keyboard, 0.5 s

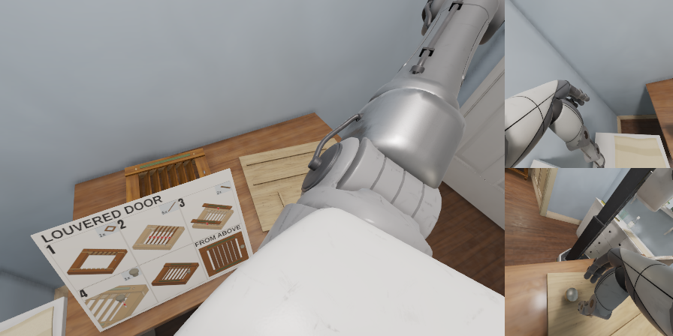R 383 597 481, -1 100 0, -40 0 -92, 45, tips 14 20 134, 25 81 136, 7 81 135, -11 43 72. L -607 111 -12, 0 100 0, 81 0 -59, 104, tips 9 10 133, 25 -112 135, 6 -113 135, -11 -113 131. Base. Head -54 50. Camera 690, 0 77 64, 100 0 0

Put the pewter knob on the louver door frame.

R> d6 f17 s3 q3
